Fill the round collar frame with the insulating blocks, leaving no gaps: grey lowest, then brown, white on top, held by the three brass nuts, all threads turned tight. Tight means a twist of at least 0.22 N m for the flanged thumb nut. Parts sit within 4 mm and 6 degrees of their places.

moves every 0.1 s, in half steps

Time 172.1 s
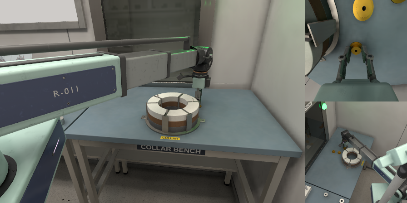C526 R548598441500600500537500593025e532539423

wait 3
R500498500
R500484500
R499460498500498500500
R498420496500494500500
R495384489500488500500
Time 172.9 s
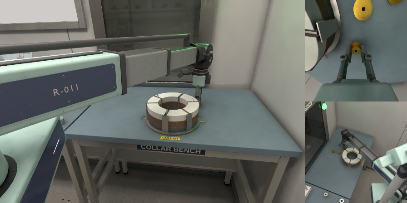C526 R548593441500600500536500593025e532534422

R486366469500466500500
R474366446500440500500
R462398419500412500500
R451434399500394500500
R450468393500388500500
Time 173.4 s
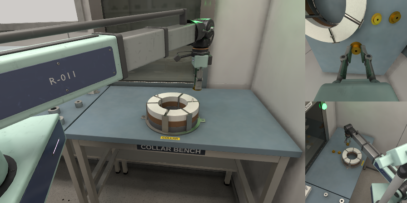C526 R543570430500600500495500600025e526515412

R453492398500392500500
R464512420500414500500
R474526446498440501500
R487526471498466501500
R494520487
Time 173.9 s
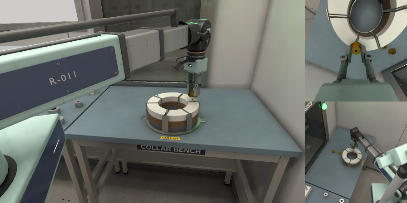C526 R536572415500600500443500582025e519516397

R498510496500494500500
hold
hold
hold
R500504500
R502508499
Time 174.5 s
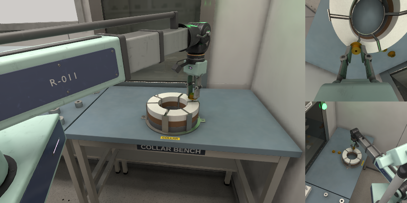C526 R536573415500600500441500581025e518517397

R502512499
R502512499
R500514500
R500514500500504500500
R500514500500524500500
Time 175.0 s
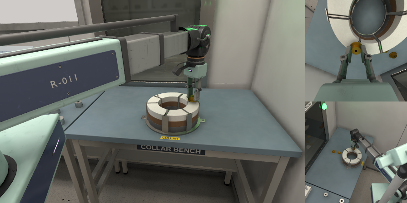C526 R536576415500600500442500581025e519519397

R500512500500552500500
R500508500500592500500
R500506500500626500500
R500506500500648500500
R499506498500658500500
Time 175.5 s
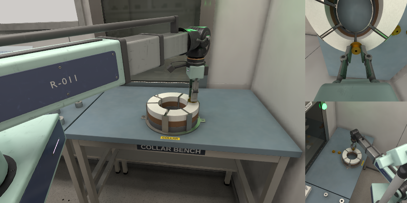C526 R536576415500600500508500600025e519520397

R499506498500662500500
R499506498500662500500
R499506498500664500500
R499506498500664500500
R499506498500664500500
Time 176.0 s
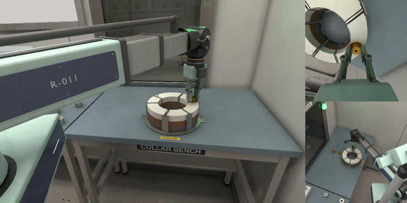C526 R536576415500600500592500538025e519520397

R499504498500662500500
R500504500500662500500
R500504500500662500500
R500504500500664500500
R500504500500664500500
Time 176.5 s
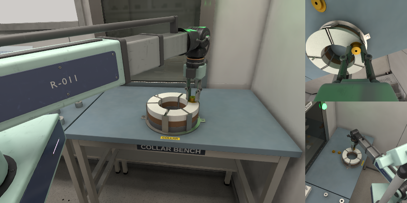C526 R536577415500600500576500435025e518520397

R500504500500664500500
R500504500500662500500
R500504500500662500500
R500504500500662500500
R500504500500664500500
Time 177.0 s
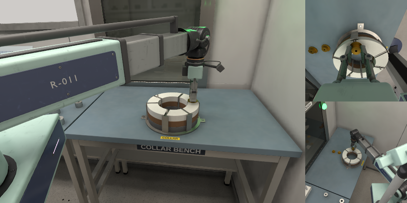C526 R536577415500600500477500403025e518520397

R500504500500664500500
R500504500500664500500
R500504500500664500500
R500504500500662500500
R500504500500662500500
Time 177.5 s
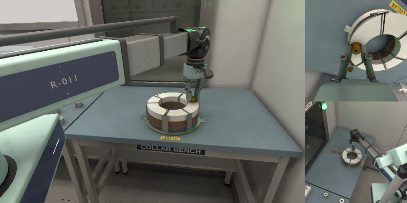C526 R536577415500600500403500477025e519520397

R502504499500662500500
R502504499500656500500
R502504499500614500500
R500504500499568498500
hold
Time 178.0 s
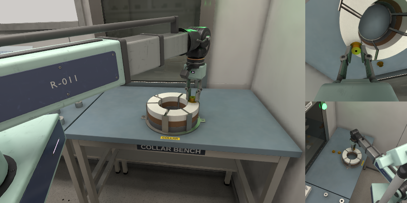C526 R536577415500600500416500555025e519520397

hold
R500504500500502500500
hold
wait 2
R500502500500450500510
R499502498500400500509
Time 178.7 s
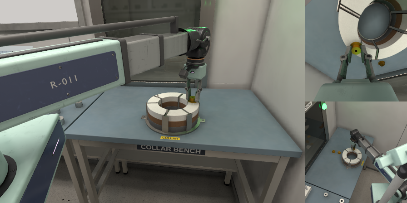C526 R536577415500600500416500554025e519520397

R499502498500358500500
R499500498500340500500
R500498500500336500500
R500498500500336500500
R500500500500336500500
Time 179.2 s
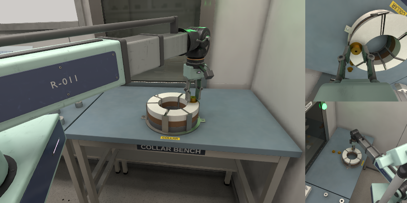C526 R536577415500600500410500456034e518520397

R500500500500336500500
R500500500500334500500
R500500500500334500500
R500500500500334500500
R500500500498334501500
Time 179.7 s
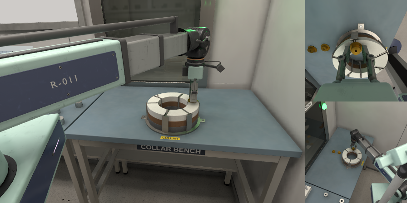C526 R536577415500600500501500400034e518520396

R500500500498336501500
R500500500500336500500
R500500500500336500500
R500500500500334500500
R500500500500334500500
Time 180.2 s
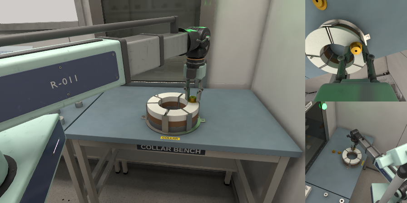C526 R536577415500600500590500457034e518520397

R500500500500334500500
R500500500500334500500
R500502500500334500500
R500502500500336500500
R500500500500336500500
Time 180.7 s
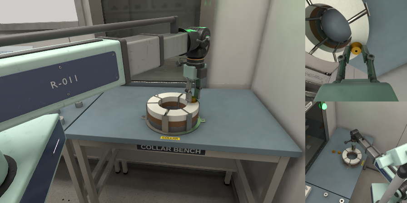C526 R536577415500600500577500563034e518521397

R500500500500336500500
R500500500500350500479
R500500500500434500500
R500500500500532500500
R500500500500612500500
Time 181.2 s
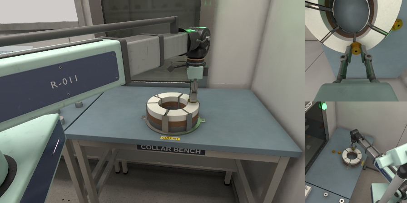C526 R536577415500600500516500599025e518520397

R500500500500648500500
R500500500500660500500
R500500500500664500500
R500500500500666500500
R500500500500666500500
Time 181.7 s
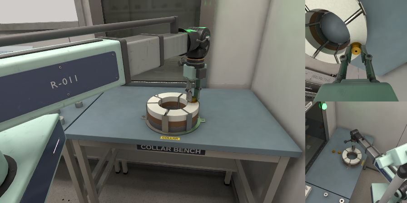C526 R536577415500600500594500535025e518521397

R500500500500666500500
R500500500500664500500
R500500500500664500500
R500500500500666500500
R500500500500666500500
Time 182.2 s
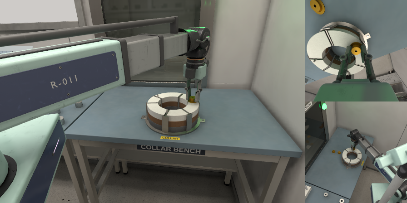C526 R536577415500600500572500431025e518521397

R500500500500666500500
R500500500500666500500
R500500500500666500500
R500500500500666500500
R500500500500664500500
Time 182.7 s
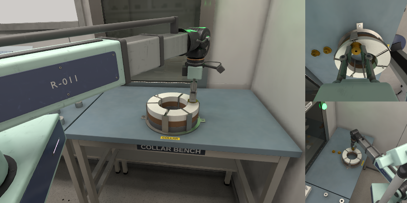C526 R536577415500600500469500405025e518521397

R500500500500664500500
R500500500500664500500
R500500500500666500500
R500500500500666500500
R500500500500666500500
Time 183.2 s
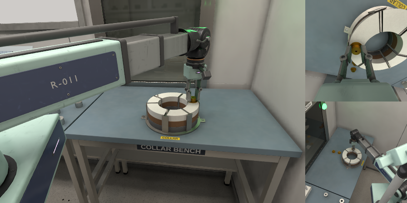C526 R536577415500600500401500487025e519521397

R500500500500658500500
R500500500500616500500
hold
hold
R500500500500508500500
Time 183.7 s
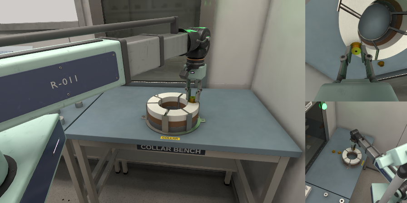C526 R536577415500600500417500556025e519521397

hold
hold
hold
R500500500500450500510
R500500500500400500509
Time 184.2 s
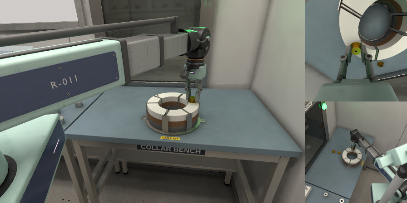C526 R536577415500600500412500548025e519521397

R500500500500358500500
R500500500500342500500
R500500500500338500500
R500500500500336500500
R500500500500334500500
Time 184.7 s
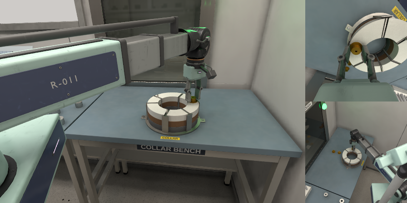C526 R536577415500600500416500446034e519521397

R500500500500334500500
R500500500500334500500
R500500500500336500500
R500500500500336500500
R500500500500336500500
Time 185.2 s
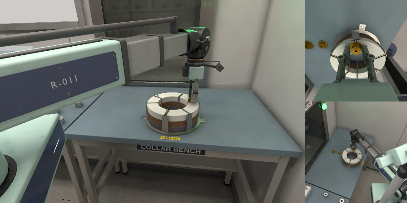C526 R536577415500600500512500401034e518521397

R500500500500334500500
R500500500500334500500
R500500500500334500500
R500500500500334500500
R500500500500336500500
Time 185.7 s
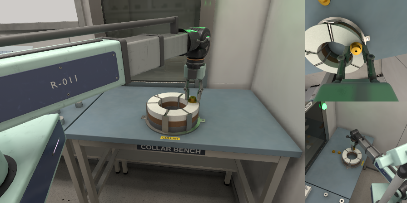C526 R536577415500600500595500468034e519521397

R500500500500336500500
R500500500500336500500
R500500500500334500500
R500500500500334500500
R500500500500334500500
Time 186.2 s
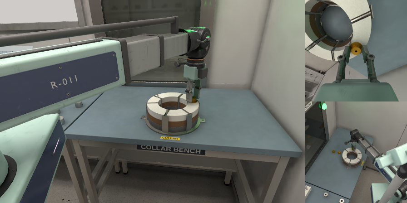C526 R536577415500600500570500572034e519521397

R500500500500334500500
R500500500500352500479
R500500500500434500500
R500500500500532500500
R500500500499612498500
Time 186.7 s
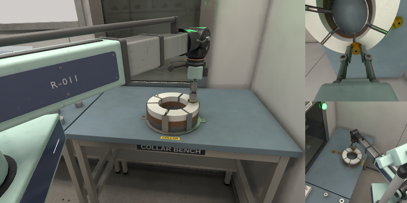C526 R536577415500600500523500597025e519521397

R500500500499648498500
R500500500499660498500
R500500500500664500500
R500500500500666500500
R500500500502666499500
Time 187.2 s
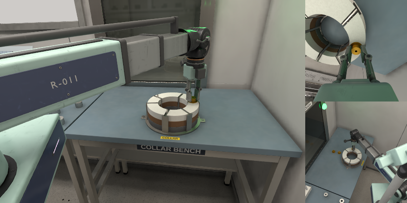C526 R536577415500600500597500525024e519521397

R500500500502666499500
R500500500500666500500
R500500500500666500500
R500500500500664500500
R500500500500664500500
